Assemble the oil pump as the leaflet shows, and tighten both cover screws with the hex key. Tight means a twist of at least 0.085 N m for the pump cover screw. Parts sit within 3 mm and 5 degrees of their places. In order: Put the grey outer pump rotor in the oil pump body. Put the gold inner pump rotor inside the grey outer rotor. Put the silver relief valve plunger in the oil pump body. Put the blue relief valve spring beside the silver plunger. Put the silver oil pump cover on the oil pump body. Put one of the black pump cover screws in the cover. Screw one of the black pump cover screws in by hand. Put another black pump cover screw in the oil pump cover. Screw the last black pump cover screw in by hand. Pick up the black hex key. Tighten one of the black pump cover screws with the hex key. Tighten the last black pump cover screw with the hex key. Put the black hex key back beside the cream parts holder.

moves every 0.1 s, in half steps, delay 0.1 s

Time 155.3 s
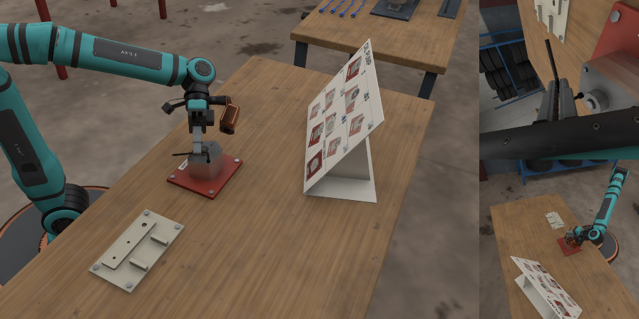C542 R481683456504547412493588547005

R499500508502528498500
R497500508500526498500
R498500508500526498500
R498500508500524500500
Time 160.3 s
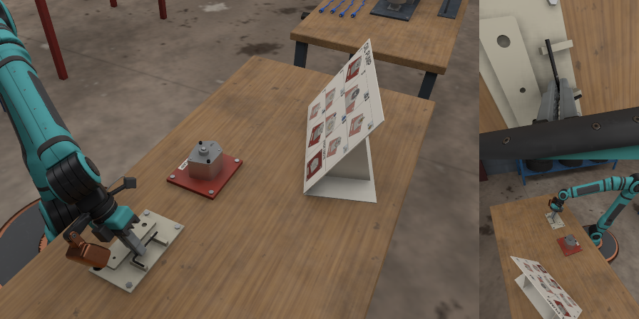C542 R452705396548587487577451459005

hold
R498498501
R498496501
R490484503
R482468505499498503500
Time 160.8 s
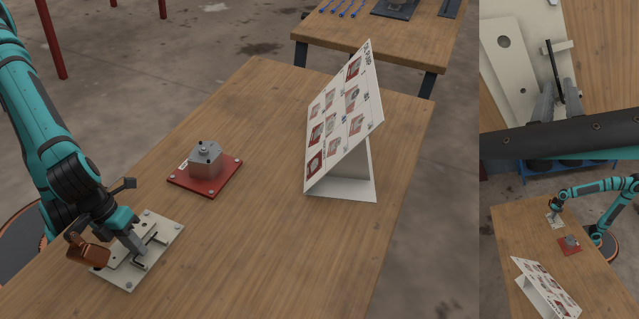C542 R452705396547587487577452459016

R473448510498492508500
R470436512494484514500
R472432512488472524500
R475434512483462530500
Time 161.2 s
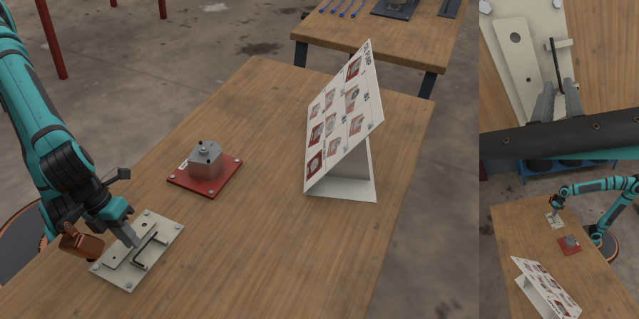C542 R448698397544589487581454463016

R479436511479456537500
R480436509475454538500
R481434507470454538500
R481434507468456538500
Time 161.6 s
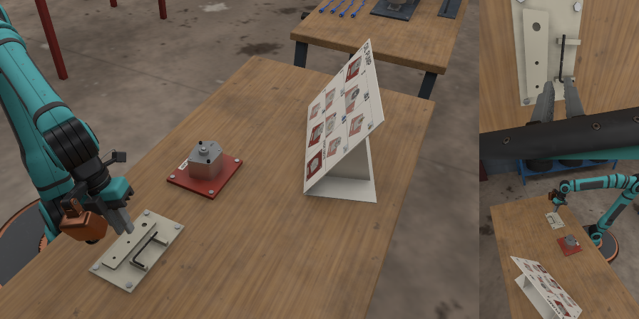C542 R445688398530594485594468488016

R482432506465456535500
R484434504462458532500
R486438503464462526500
R488444502467468520500
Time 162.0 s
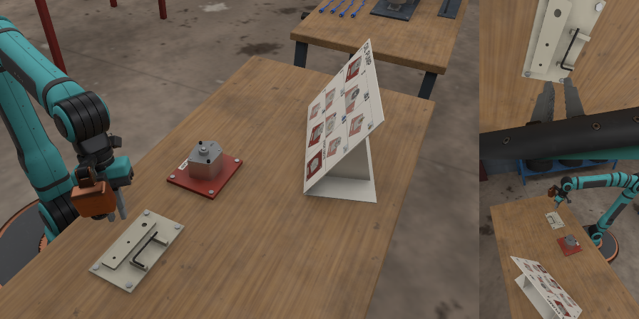C542 R443678399517595472598487515016

R489454502473476515500
R493466503479482511500
R496478501
hold
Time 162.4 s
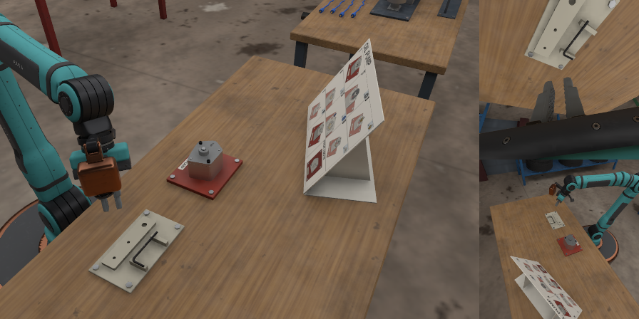C542 R441671399513591461596499529016

R497494501
hold
hold
hold
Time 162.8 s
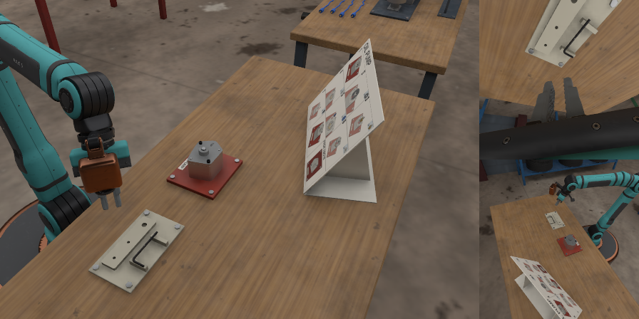C542 R441670399513591460595500531016

hold
hold
hold
hold
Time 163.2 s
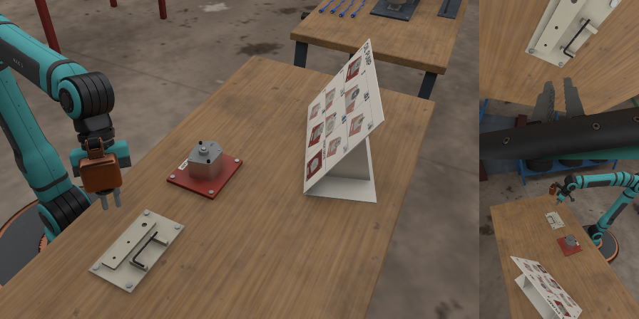C542 R441670399513591460595500531016

hold
hold
hold
hold
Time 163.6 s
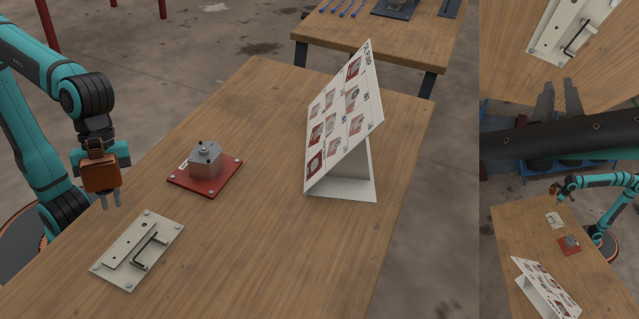C542 R441670399513591460595500531016

done
